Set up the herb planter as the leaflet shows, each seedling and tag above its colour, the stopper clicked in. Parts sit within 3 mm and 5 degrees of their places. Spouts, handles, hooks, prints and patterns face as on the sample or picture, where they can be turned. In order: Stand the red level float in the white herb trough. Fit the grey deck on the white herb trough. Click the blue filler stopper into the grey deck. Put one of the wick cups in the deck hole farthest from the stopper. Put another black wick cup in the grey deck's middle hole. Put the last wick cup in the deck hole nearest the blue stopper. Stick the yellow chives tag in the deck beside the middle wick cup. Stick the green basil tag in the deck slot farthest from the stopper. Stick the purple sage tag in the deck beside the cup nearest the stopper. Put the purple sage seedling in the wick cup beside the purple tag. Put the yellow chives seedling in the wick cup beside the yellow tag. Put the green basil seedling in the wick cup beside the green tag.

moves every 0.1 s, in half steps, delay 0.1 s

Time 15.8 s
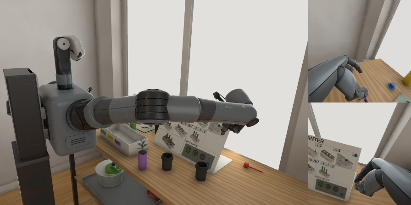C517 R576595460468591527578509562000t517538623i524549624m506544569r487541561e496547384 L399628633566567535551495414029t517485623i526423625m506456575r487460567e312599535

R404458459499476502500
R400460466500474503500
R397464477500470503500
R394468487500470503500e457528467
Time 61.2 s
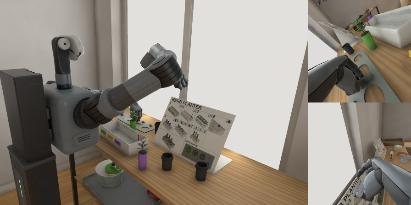C517 R538561529541571557582500442018t517522624i526570625m506544575r487540566e511527430 L471647617503600495433506574002t516465623i524447625m506447624r487460564e390593585

Lr500500497
L500492500r500500497
L500480500
L500462500r500499497
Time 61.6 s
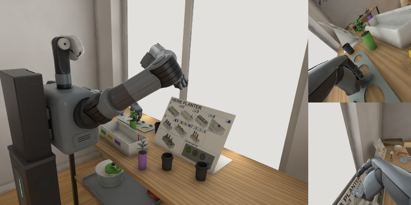C517 R538562529541571557582500442018t517522624i526570625m506544575r487540566e511527430 L471646617503600495433506574002t516465623i524448625m506447624r487460560e390592586

L499444498
L499432498
L499428498i498522489r500499499
L502436499
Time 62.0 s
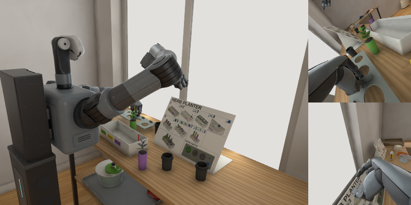C517 R538561529541571557581500442018t517522624i526570625m506544575r487540566e511527430 L471635617503600495433506574002t516465623i524448625m506447624r487459557e388587588

L500454500
L500472500
L500486500
hold
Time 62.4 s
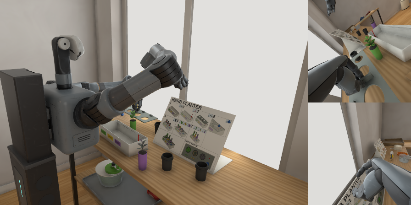C517 R538561529541571557581500442018t517522624i526570625m506544575r487540566e511527430 L471626617503600495433506574001t516465623i524448625m506447624r487458557e388584588

hold
hold
R500496500 L500496500
R500484500e500484500 L500484500e500492500
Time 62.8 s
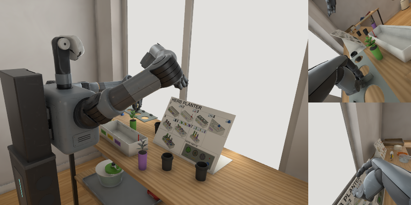C517 R539561529541571557581500442018t517522624i526570625m506544575r487540566e511527430 L471626617503600495433506574001t516465623i524448625m506447624r487458557e388584588

R499468498e500468500 L499466498e499474498
R499454498e500456500 L499452498e498458501
R497448497e500456500 L499448498e498454501
R499452498e500458500 L500450500e500456500
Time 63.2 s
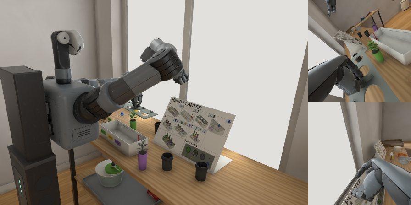C517 R538552529541571557582500442018t517522624i526570625m506544575r487540566e511519430 L471617617503600495433506574001t516465623i524448625m506447624r487458557e388576588

R500456500e500458500 L500454500e500458500
R500458500e500458500 L500458500e498458501
R500460500e500460500 L500460500t507465483r500499499e498460501
R499470498e502464499 L499468498e500466500
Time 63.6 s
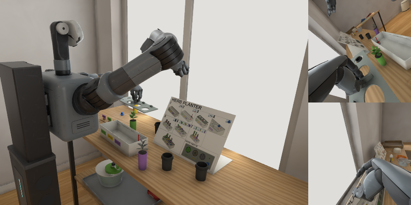C517 R538543529541571557582500442018t517522624i526570625m506544575r487540566e511510430 L471608617503600495433506574001t516465623i524448625m506447624r486458557e388567588

R499484498e503472500 L499482498e499478498
hold
hold
hold
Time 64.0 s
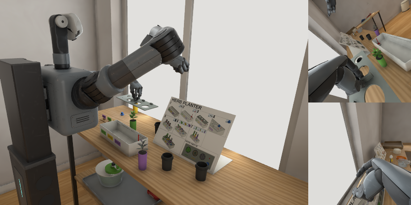C517 R538541529541571557581500442018t517522624i526570625m506544575r487540566e511507430 L471606617503600495433506574001t517466623i524448625m506447624r486457556e388565588

hold
L503490487502506499500
L507486474503512497500
L514482463505520496500
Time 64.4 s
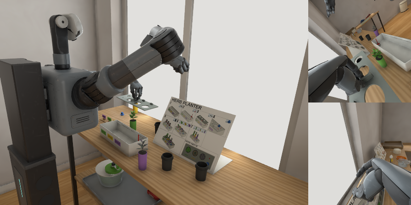C517 R538541529541571557581500442018t517522624i526570625m506544575r487540566e511507430 L472605614504600496437505577001t517466623i524448625m506447624r486457556e388564588

L517480458505526496500
L521480452503532495500
L519482451505536493500
L519482454505536493500
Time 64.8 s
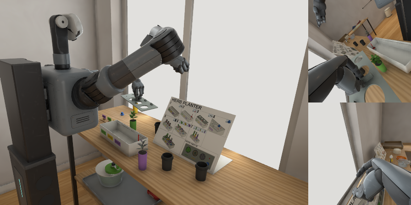C517 R538541529541571557581500442018t517522624i526570625m506544575r487540566e511507430 L476601605507600498456505590001t517466623i524448625m506447624r486457556e391563588

L515482457505536493500
L512484457503538495500
L511486460503536495500
L511488460501536494500
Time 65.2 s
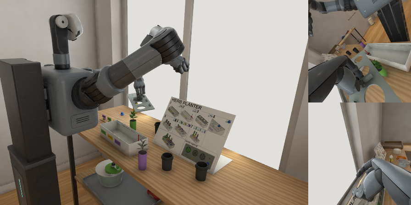C517 R538541529541571557581500442018t517522624i526570625m506544575r487540566e511507430 L479598596511599499482503598001t517466623i524448625m506447624r486457556e396562586

L509488460501536494500
L505488462502536496500
L504490463500536497500
L502490465500538497500
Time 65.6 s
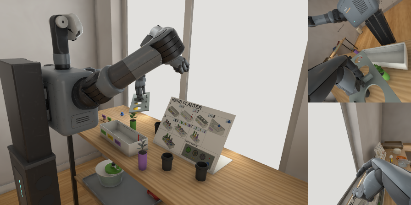C517 R538541529541571557581500442018t517522624i526570625m506544575r487540566e511507430 L480596588514599496509503600001t517466623i524448625m506447624r486457556e401561585

L502492465500538497500
L501492466500536497500
L498492466499536498500
L496494467500536500500e518482493
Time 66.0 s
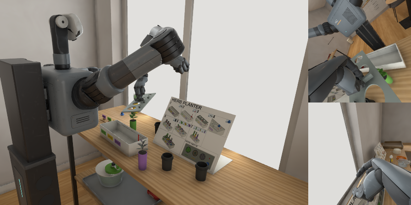C517 R538541529541571557581500442018t517522624i526570625m506544575r487540566e511507430 L481595580514599492536502593001t517466623i524448625m506447624r486457556e405559583

L496496467500538500500e518476493
L495494468500538500500e516470495
L493496469498536501500e515474493
L492496471501536502500e515478493
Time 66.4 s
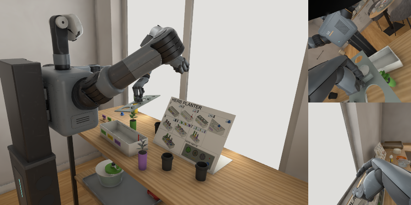C517 R538541529541571557581500442018t517522624i526570625m506544575r487540566e511507430 L479594574511599489560502580001t517466623i524448625m506447624r486457556e409554582

R500500500 L492498471501536502500e515472493
L492500471501536502500e513468494
Re500498500 L490500472501536502500e512464493
L487502472501538502500i498523489e514468492
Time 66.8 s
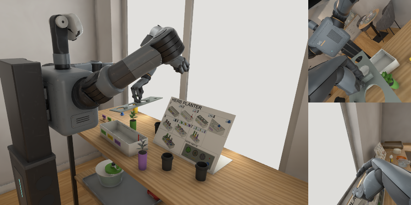C517 R539541529541571557581500442018t517522624i526570625m506544575r487540566e511507430 L477594567507599487579503561001t517466623i524448625m506447624r486457556e412547580

L486502473503538503500e512468490
L486502473503536503500e514466489
L486504473503536503500e510472490
L486504473503536503500e510476490
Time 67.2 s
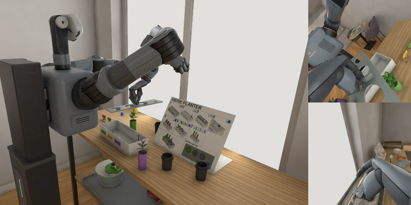C517 R539541529541571557581500442018t517522624i526570625m506544575r487540566e511507430 L474595562501599488593503537001t517466623i524448625m506447624r486457556e414541578

L483506473504536502500e510472490
L484508474504536502500e508468488
L483508475504536502500e507464487
L483510475504536502500e509466485
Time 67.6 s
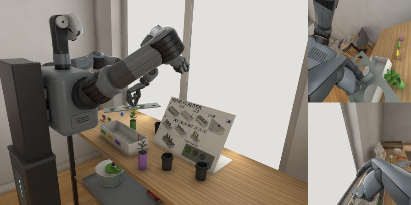C517 R538541529541571557581500442018t517522624i526570625m506544575r487540566e511507430 L471598556496600491599504511001t517466623i524448625m506447624r486457556e416534575

L483512475504538502500e509464482
L483514475504538502500e508464481
L481514477506536501500e508464481
L480516478506536501500e508462478
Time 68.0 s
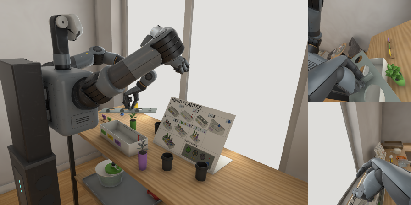C517 R539541529541571557581500442018t517522624i526570625m506544575r487540566e511507430 L467601552494600496598506483001t517466623i524448625m506447624r486457556e418527571

L481520479504536499500e510466477
L481522479503536500500e509478482
L482524481503536500500
L482528481504536499500
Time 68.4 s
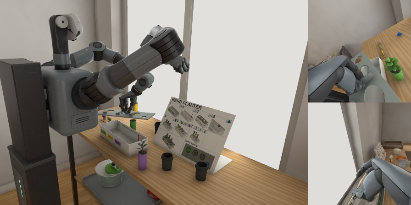C517 R538541529541571557581500442018t517522624i526570625m506544575r487540566e511507430 L463606547493600501590507457001t517466623i524448625m506447624r486457556e420522568

L485530481504536499500
L486534483502538499500
L487538484502536499500
L489538486502534499500
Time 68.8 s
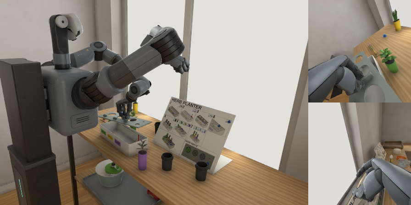C517 R538541529541571557581500442018t517522624i526570625m506544575r487540566e511507430 L460614544495600505575507435001t517466623i524448625m506447624r486457556e422522566

L492536486502528499500
L495534491500520500500
L497528497500510500500
L499516498
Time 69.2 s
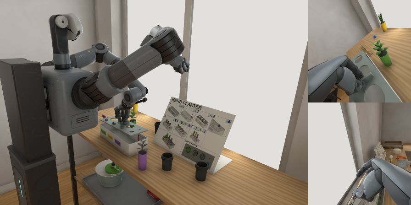C517 R538541529541571557581500442018t517522624i526570625m506544575r487540566e511507430 L459621542496600506564507424001t517466623i524448625m506447624r486457556e424525565

hold
Lt506466483i498524488m500515491
hold
L499500498503500500500
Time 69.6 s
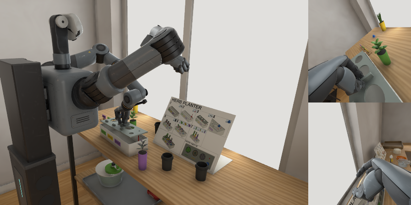C517 R538541529541571557581500442018t517522624i526570625m506544575r487540566e511507430 L459622542496600506564507424001t517466623i524448625m506447624r486457556e425525565

L497504497508502501500
L496506495514504502500
L498508494513504500500
L499508496509502498500
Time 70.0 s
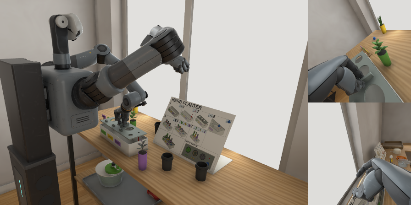C517 R539541529541571557581500442018t517522624i526570625m506544575r487540566e511507430 L458624542496599514563513423001t517466623i524448625m506447624r486457556e428526561

L499508498506500498500
L498508501503500497500
L498506504503500497500
L498506504503500497500
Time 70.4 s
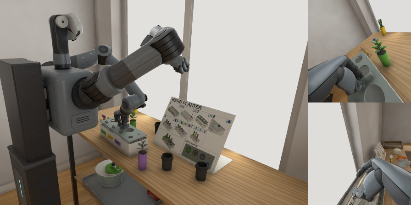C517 R538541529541571557581500442018t517522624i526570625m506544575r487540566e511507430 L458625542498598517563515424001t517466623i524448625m506447624r486457556e429527560

L498506501
L500506500
L500506500
L500506500
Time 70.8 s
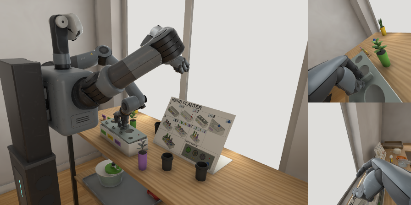C517 R538541529541571557581500442018t517522624i526570625m506544575r487540566e511507430 L458627543498598518563515424001t517466623i524448625m506447624r486457556e430528560

L499504498
hold
L498500494
L499500493
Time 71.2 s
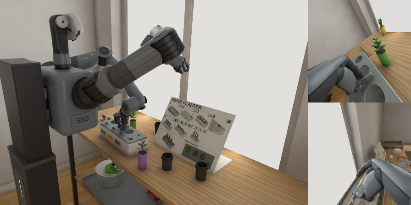C517 R538541529541571557581500442018t517522624i526570625m506544575r487540566e511507430 L458628542498598518563515424001t517466623i524448625m506447624r486457556e430528560

L499500493
hold
L499502498
L500504500498500501500
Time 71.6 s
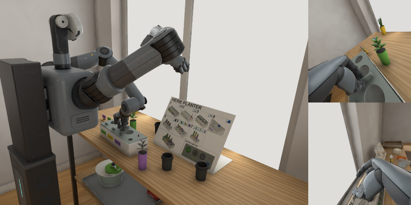C517 R539541529541571557581500442018t517522624i526570625m506544575r487540566e511507430 L458628541498598518563515424001t517466623i524448625m506447624r486457556e431529559

L501506502497500503500
L500506503495500504500
L500508503493500503500
L501508504493500503500
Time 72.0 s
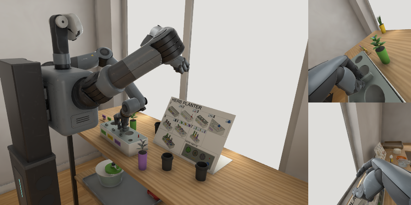C517 R539541529541571557581500442018t517522624i526570625m506544575r487540566e511507430 L458630541496599514562514423001t517466623i524448625m506447624r486457556e430530560

L501508504494500502500
L503506503497500503500
L501504502
L500500500498500501500
